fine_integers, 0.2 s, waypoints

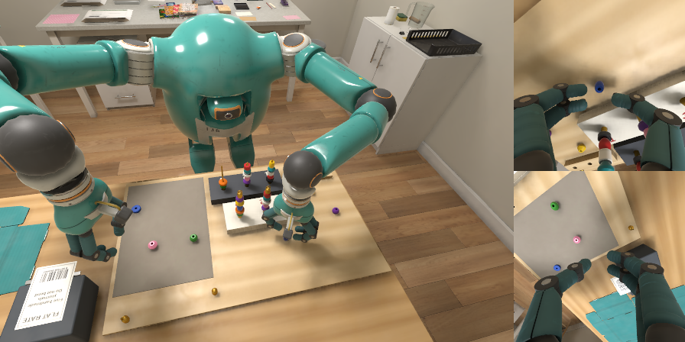R 560 -282 173, 0 0 -100, 89 -46 0, 22, tips 0 -21 146, 12 19 147, -12 19 147. L 554 87 44, 0 2 -100, -54 -84 -2, 31, tips 0 24 130, 12 -23 131, -12 -23 131. Base. Camera 840 -95 622, -65 20 -74, 24 97 5
55959,-28176,17310,-26846,-16308,-48,2248,0,-2054,14589,1152,1901,14660,-1152,1908,14701,55356,8682,4424,-29988,8773,63,3058,0,2435,12969,1152,-2330,13071,-1151,-2337,13079,0,0,0

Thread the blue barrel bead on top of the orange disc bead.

55929,-28162,17389,-26756,-16522,-46,2251,0,-2048,14594,1151,1879,14698,-1152,1857,14706,55356,8682,3824,-29906,9014,-93,2322,0,1985,12969,1151,-1880,13071,-1151,-1887,13079,26,41,-1
